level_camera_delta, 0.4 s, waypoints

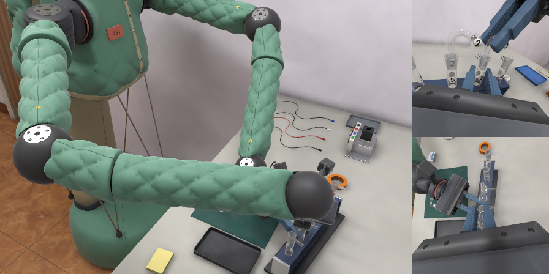R 220 640 590, 22 81 55, 93 0 -38, 14. L 221 708 598, 51 18 -84, -86 1 -51, 22. Camera 804, 0 59 81, 100 1 0

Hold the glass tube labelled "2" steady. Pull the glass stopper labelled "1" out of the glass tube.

R499497500500501500486 L500500500500500500478
